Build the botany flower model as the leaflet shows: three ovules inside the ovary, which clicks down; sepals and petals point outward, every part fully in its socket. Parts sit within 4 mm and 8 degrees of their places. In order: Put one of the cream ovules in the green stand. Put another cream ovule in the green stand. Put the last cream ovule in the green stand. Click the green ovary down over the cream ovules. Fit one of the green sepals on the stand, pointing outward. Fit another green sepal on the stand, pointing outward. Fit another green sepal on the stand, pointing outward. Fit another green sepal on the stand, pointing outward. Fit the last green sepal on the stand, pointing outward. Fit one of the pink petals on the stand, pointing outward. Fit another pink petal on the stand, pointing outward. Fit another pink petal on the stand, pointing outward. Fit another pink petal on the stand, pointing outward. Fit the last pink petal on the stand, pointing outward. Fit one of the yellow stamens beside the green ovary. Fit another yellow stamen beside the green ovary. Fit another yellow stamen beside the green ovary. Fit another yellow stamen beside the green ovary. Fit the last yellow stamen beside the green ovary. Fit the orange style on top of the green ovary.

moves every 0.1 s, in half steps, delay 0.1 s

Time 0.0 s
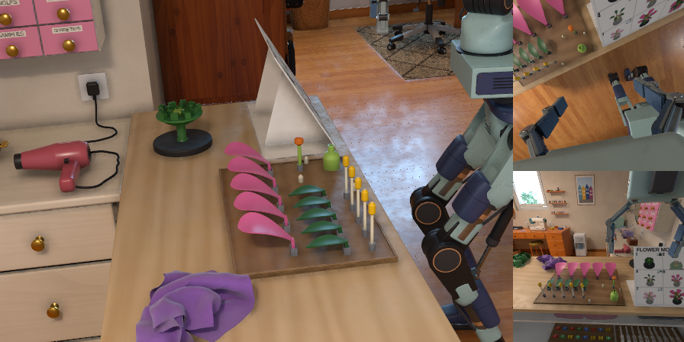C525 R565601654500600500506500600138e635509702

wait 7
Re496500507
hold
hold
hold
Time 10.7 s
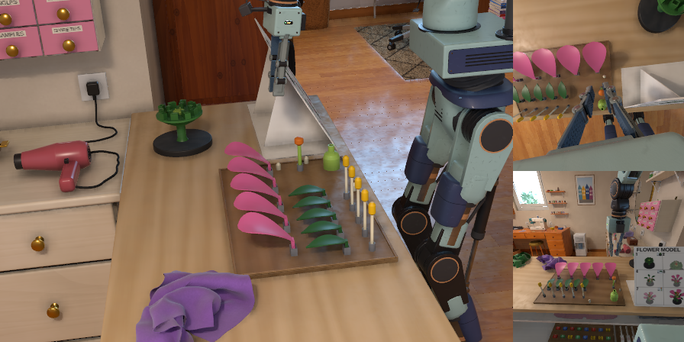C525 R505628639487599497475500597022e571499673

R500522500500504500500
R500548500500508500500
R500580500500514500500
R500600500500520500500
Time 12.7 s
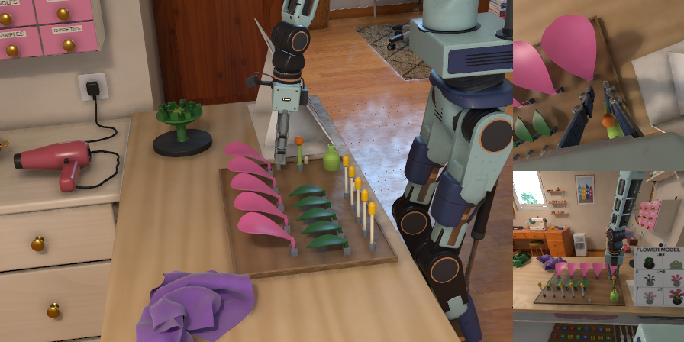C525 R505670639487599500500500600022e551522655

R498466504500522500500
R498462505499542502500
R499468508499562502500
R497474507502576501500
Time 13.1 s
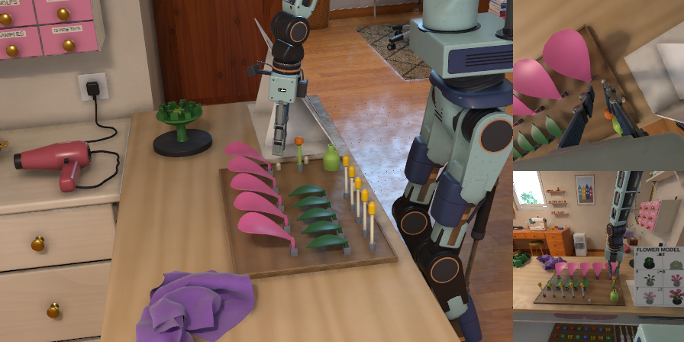C525 R505664640487599503524500597022e555519654

R497480507502580501500
R497484507502582501500
R499484508502582501500e517508462
R499484508504582502500e514510464
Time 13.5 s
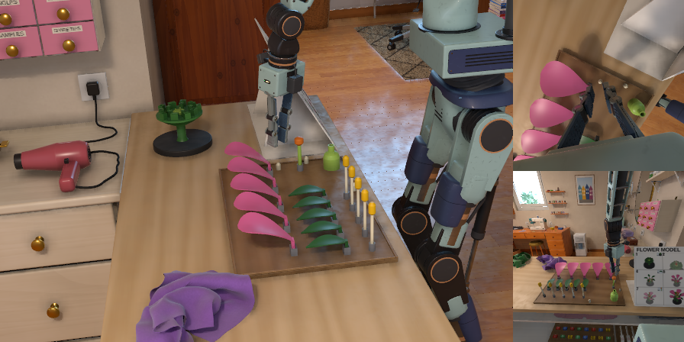C525 R504659642491599512580500560022e562519644

R497486507504582502500
R499488508502576501500
R497488507502568501500
R497494507502556501500
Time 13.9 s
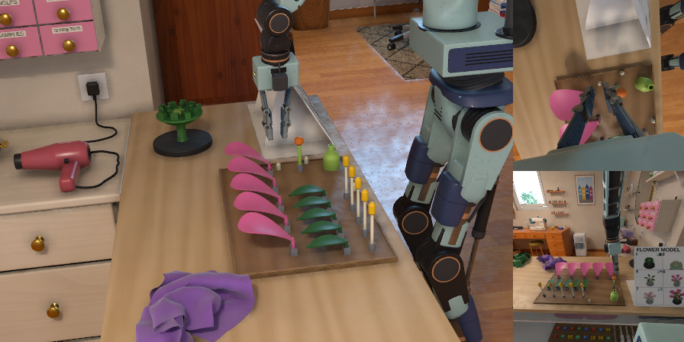C525 R504656644498599517599500513022e563521639

R499504506503544499500
R498516504500524500500
R499524502500508500500
R500522500
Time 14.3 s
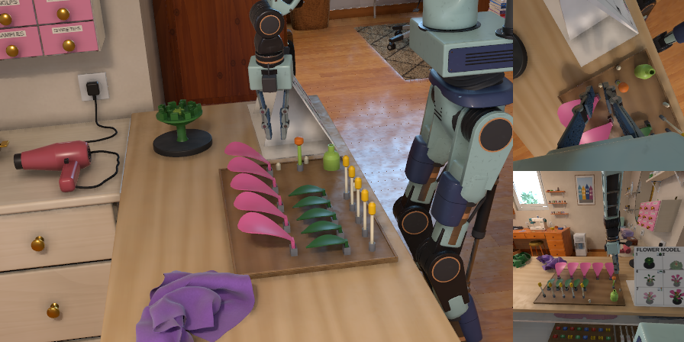C525 R503659645503598517599500486022e562525636

R501514498
R500508500
R500506500
R500506500
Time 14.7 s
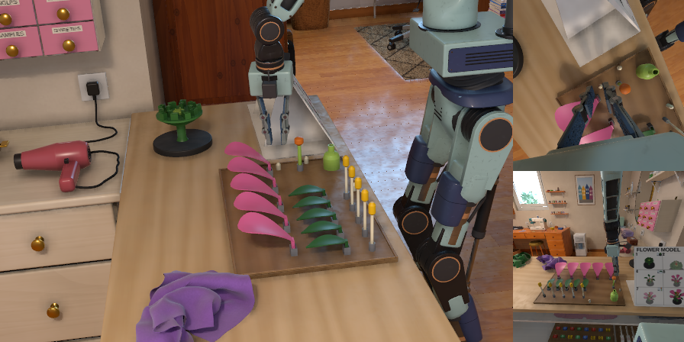C525 R503661645503598518599500486022e561527636

R500504500
hold
hold
R501520503
R502536505
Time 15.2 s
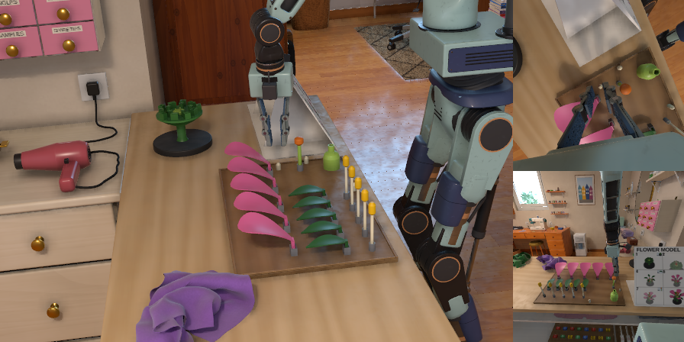C525 R503662645503598518599500486022e561527636

R502540505
R499530502
R502520501
R501510498
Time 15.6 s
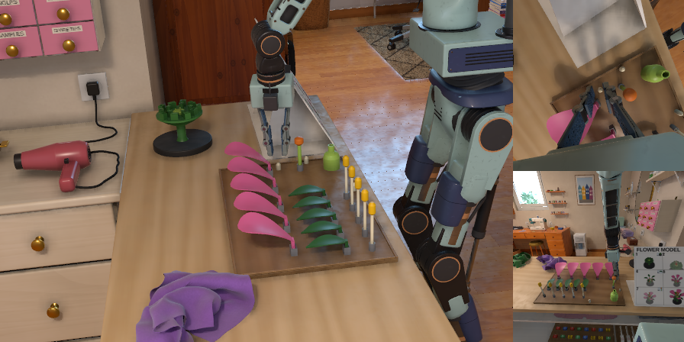C525 R503669646503598518599500486022e558532635

R501506498
hold
R500502500
hold
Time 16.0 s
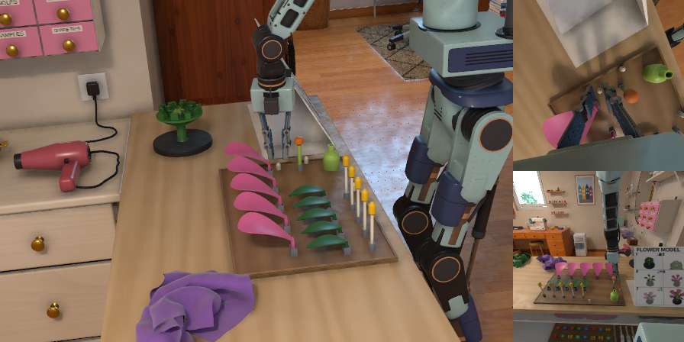C525 R504671645503598518599500486022e557533634

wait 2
R500508500
R500518500
R500520500
R498514499
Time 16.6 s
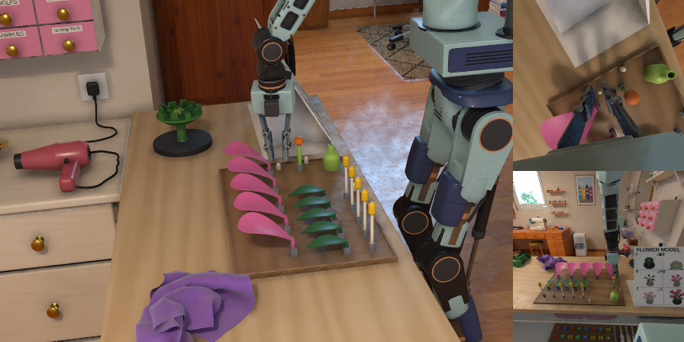C525 R504673645503598518599500486022e556535634

R499508502
R499504502
R500502500
R500500500500500500486
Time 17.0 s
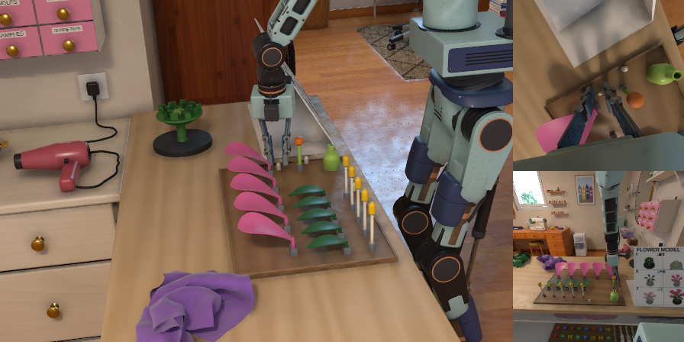C525 R504675645503598518599500486022e556536634

hold
hold
hold
hold
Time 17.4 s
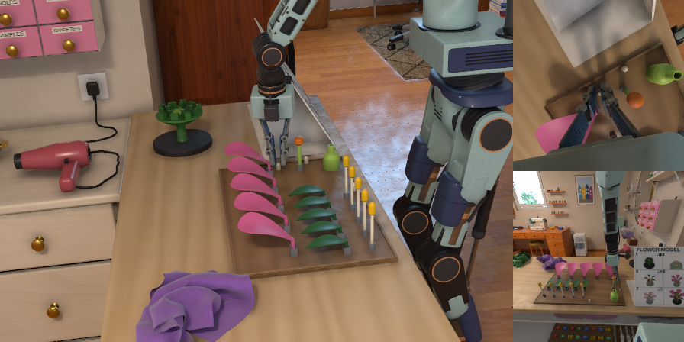C525 R504675645503598518599500486010e556536634

hold
R500500500500500500497
hold
hold
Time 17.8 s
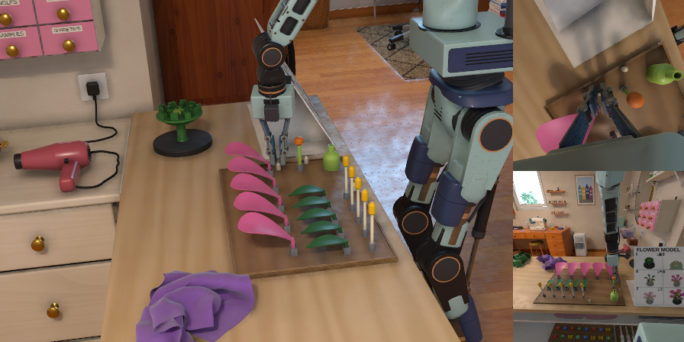C525 R504675645503598518599500486010e556536634

R500480500
R496456500
R479432502500498500500
R459422504500496500500
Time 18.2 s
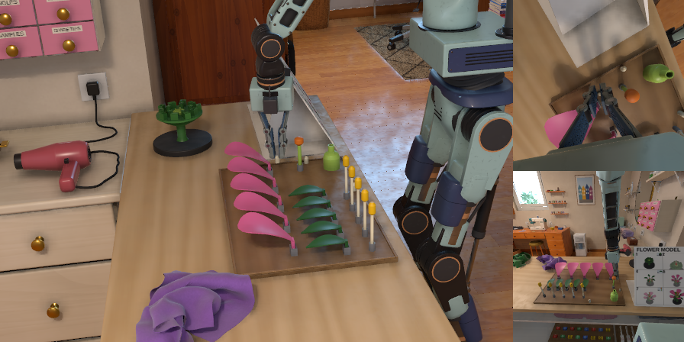C525 R503668646502598518599500486010e557533635

R432424511500492500500
R410436519500488500500
R399452532500484500500
R397466540500482500500
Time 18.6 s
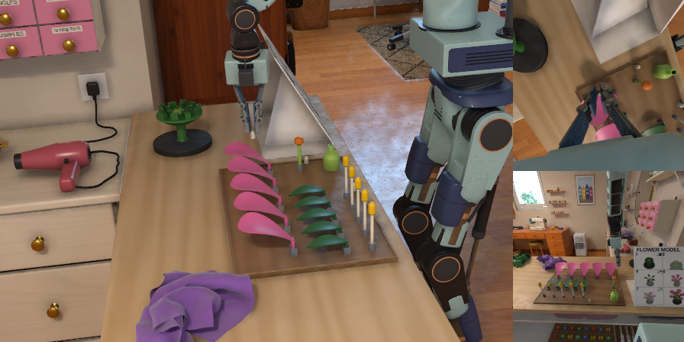C525 R487653649501598517600500494010e556528640

R397470551500480500500
R403472560500478500500
R409474571499476502500
R415474578499478502500
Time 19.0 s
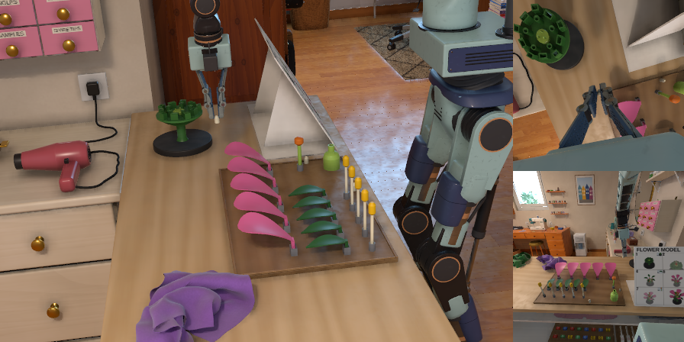C525 R465646661499598518600499510010e545535650

R423476584499480502500
R430478589499482502500
R440484592501484503500
R451492586501488503500
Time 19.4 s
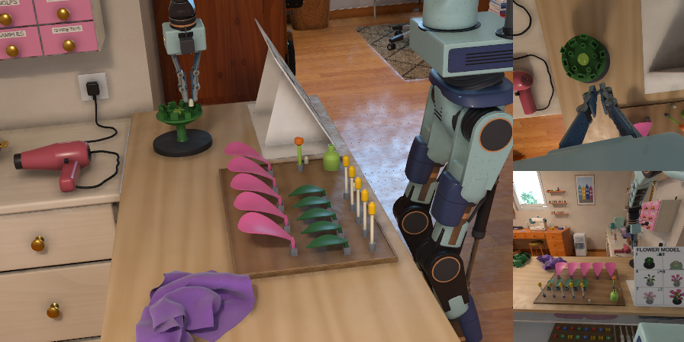C525 R449641679496599517597499524010e535541663

R462500571499490502500
R472510558499494502500
R483518538
R491522520502498501504
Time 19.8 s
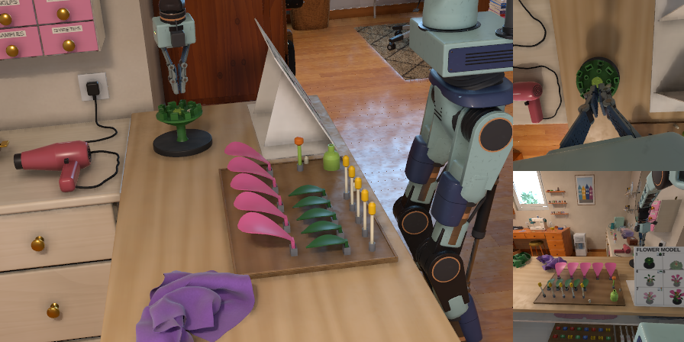C525 R442642694495599516595500530004e530548674

R495514507
hold
R500498500
hold
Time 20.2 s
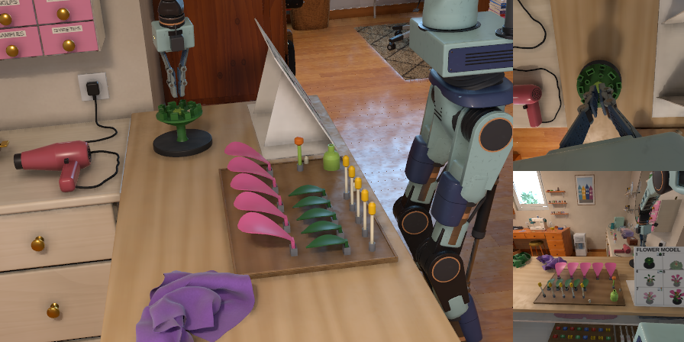C525 R441645696495598517595500531006e529551676

hold
R504484486500496500500
R509470469498492499522
R522476435498478499500
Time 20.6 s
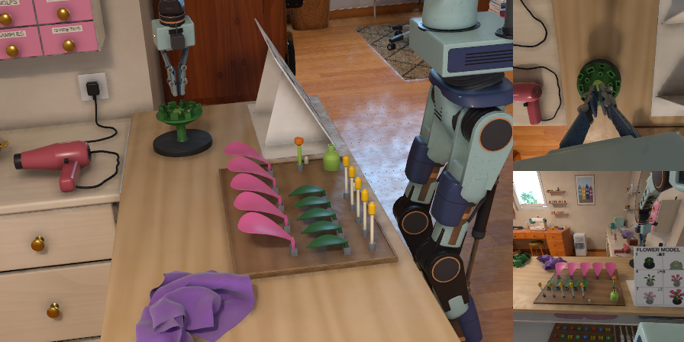C525 R442642693494598516595500533006e529549675

R534494408496464498500
R548512392495452496500
R558522394493442495500
R569530399494436493500
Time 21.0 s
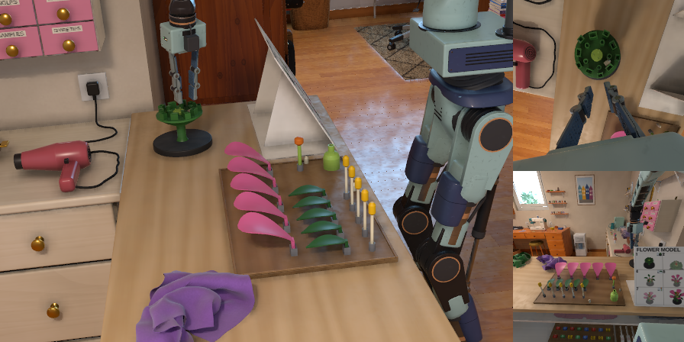C525 R450642674492599511581500559028e535539667

R580530402495430491500
R588530410495430491500
R593528423495432491500
R602530432497436492500
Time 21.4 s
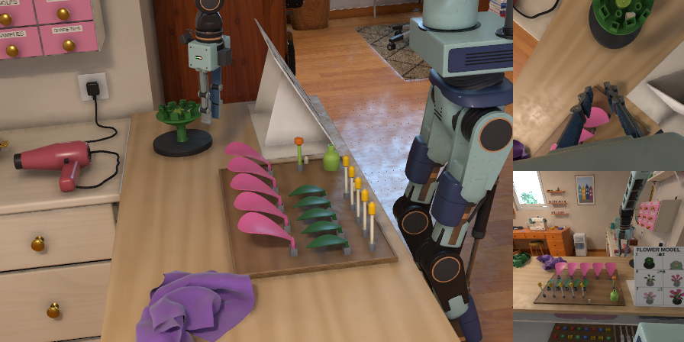C525 R470650652494600503535499594028e544527662

R605530439498442490500
R605532450500452491500
R596534461501462494500
R579538469500474496500
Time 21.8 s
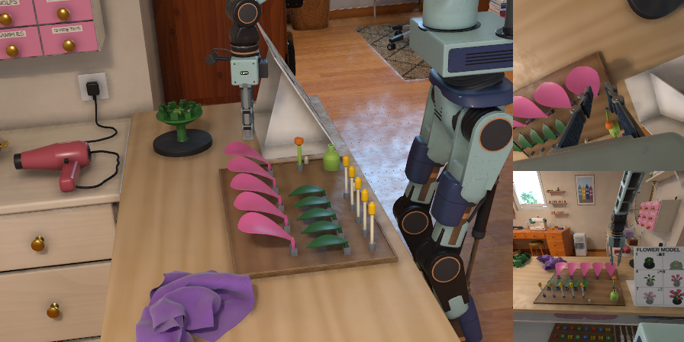C525 R490656641498600501502499600028e548522660

R559538480500484496500
R538536488499492497500
R519530495499496497500
R509522500
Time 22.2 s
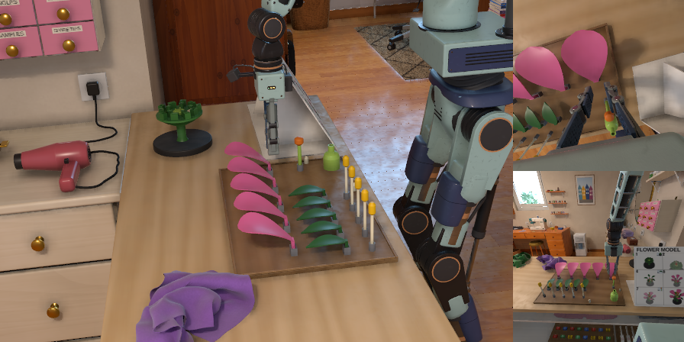C525 R501664637499600501490499600028e550522657

R502512501500500500500
R500504500
R500502500
R498502499
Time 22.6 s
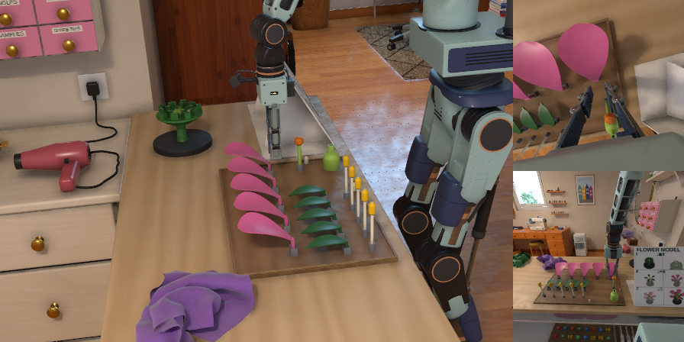C525 R502666637500600501490499599028e549524657

hold
hold
hold
R499516497
R497530497
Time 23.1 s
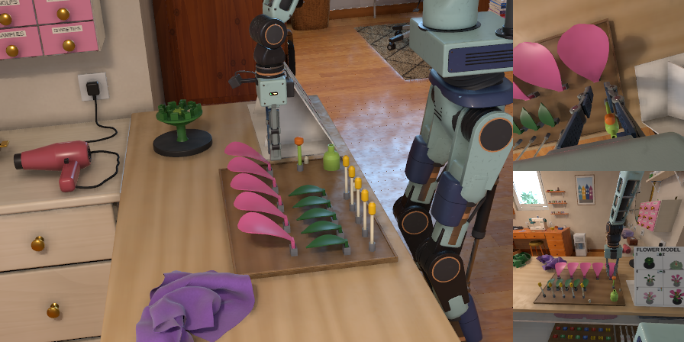C525 R502666637500600501490499599028e548524657

R497534497
R498526499
R500516500
hold
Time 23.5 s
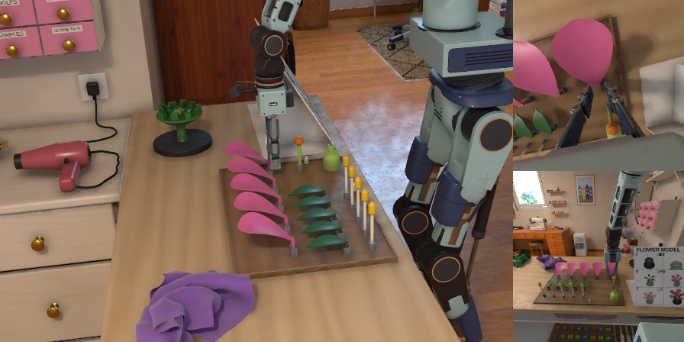C525 R501672637500600501490499599028e546529655

hold
R500500500500500500472
hold
hold
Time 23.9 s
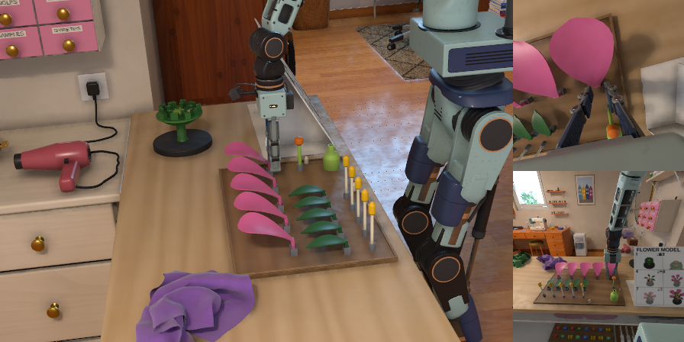C525 R501673637500600501490499599025e545529655

hold
hold
hold
hold
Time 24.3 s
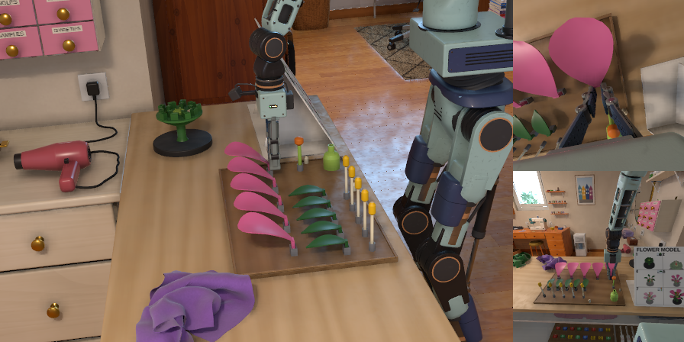C525 R501673637500600501490499599012e545529655

hold
R500476500
R500446500
R497414503500498500500
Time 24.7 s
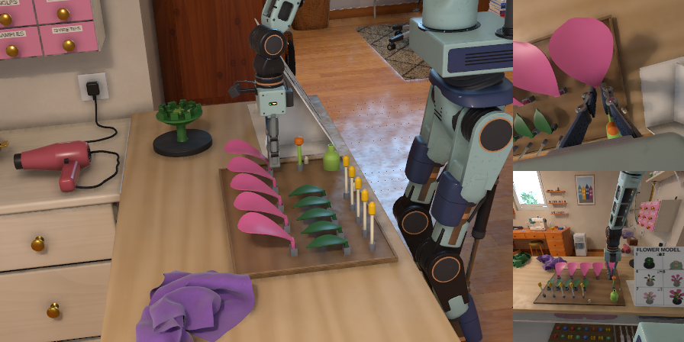C525 R501670637500600501490499599012e546528655

R485396509500490500500
R458400525500470500500
R431414542500448500500
R417442553500428500500
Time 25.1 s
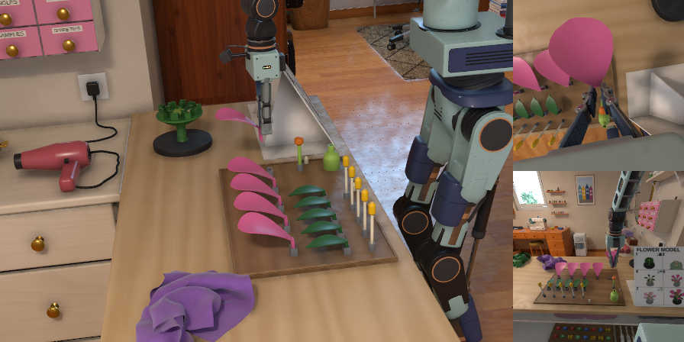C525 R495649640499600500474500597012e553516662

R418466558500416500500
R426484559499412502500
R430488559499412502500
R437490559499412502500
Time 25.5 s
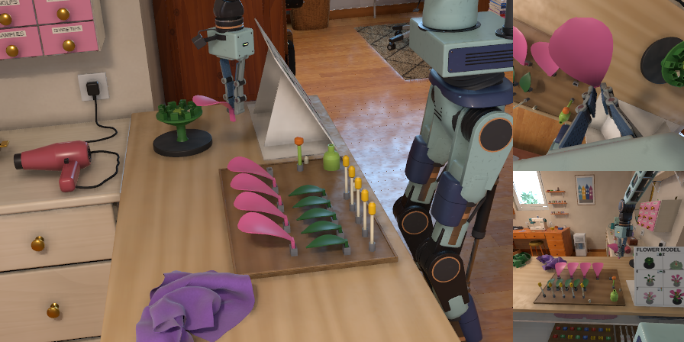C525 R478642653499600499423500563012e546519676

R439490558497410501500
R442490562497410501500
R442490566497412501500
R442490571497412501500
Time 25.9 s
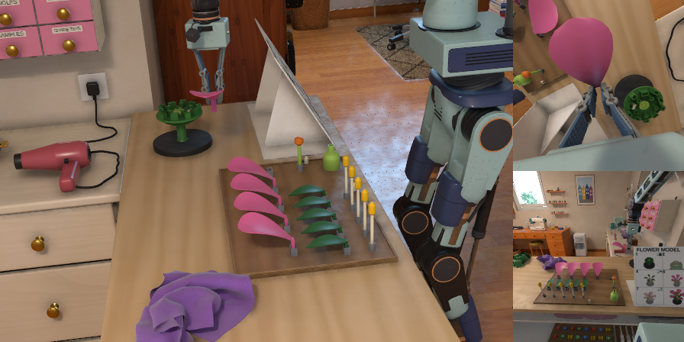C525 R465640666501600497400501502012e539526690

R442492577497412501500
R441496583499416502500
R442500586500422500500
R450508578500438500500
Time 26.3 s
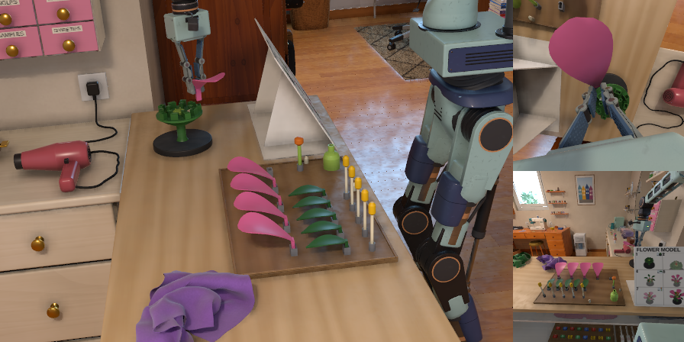C525 R453638683503600496419501442012e533538701

R461518564500458500500
R476526540502476501500
R488528521502488501500
R495522507
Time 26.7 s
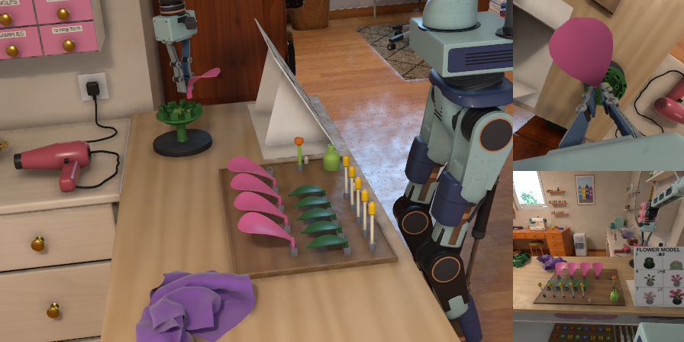C525 R446642695505600497438501422012e528553704

R499514502
R500508500
R500506500
hold
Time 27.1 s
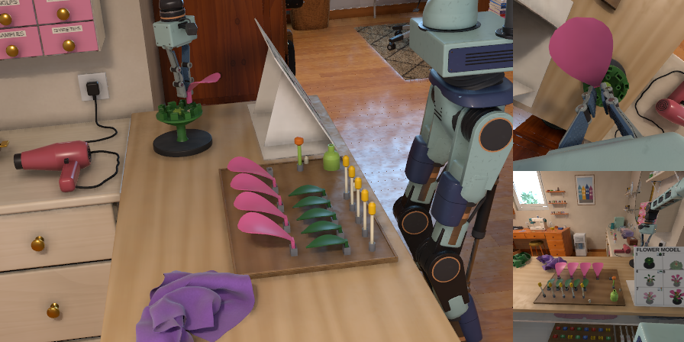C525 R446645696505600497439501421012e528555704

R500504500
hold
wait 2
R501502498
R502504495
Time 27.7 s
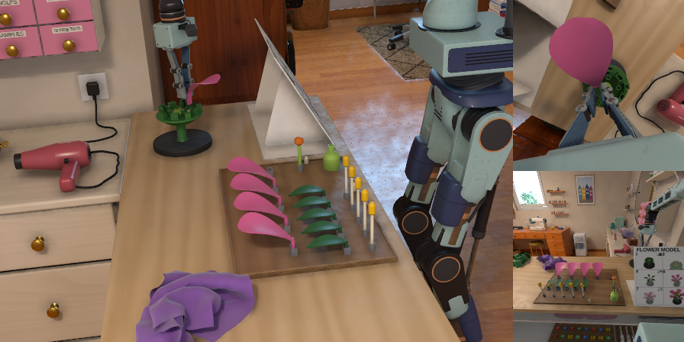C525 R446646696505600497438501421012e528556704

R503506493
R501508494
R502508496
R501508498
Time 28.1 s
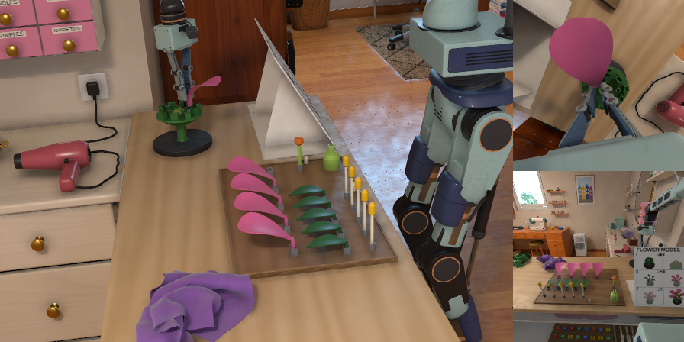C525 R446648694505600497438501421012e528556703

R500506500
R500506500
R500504500
R500504500
